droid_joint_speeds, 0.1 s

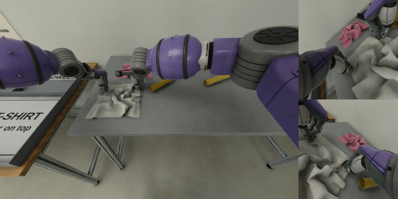R joints 127 11 -107 81 60 -58 72, 622 63 881, 2 1 -100, 98 20 2, 0, tips 14 43 124, 21 50 126, 3 48 126, -13 47 122. L joints 138 52 -122 97 71 -39 45, 614 228 881, 2 0 -100, -98 22 -2, 0, tips 14 -41 126, 21 -48 125, 4 -48 126, -12 -47 122. Torso joints 359. Base. Head 0 46. Camera 188 0 1239, 70 0 -72, 0 -100 0

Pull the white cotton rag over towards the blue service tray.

[0.10, 0.09, 0.06, 0.16, 0.00, -0.09, 0.02, 1.00, 0.000, 0.000, 0.000, 0.000, 0.000, 0.000, 0.000, 0.000, 0.000, 0.000, 0.000, 0.000, 0.10, 0.08, 0.07, 0.08, 0.07, -0.07, -0.05, 1.00, 0.000, 0.000, 0.000, 0.000, 0.000, 0.000, 0.000, 0.000, 0.000, 0.000, 0.000, 0.000, 0.000, 0.000, 0.000, 0.00, 0.00, 0.00]
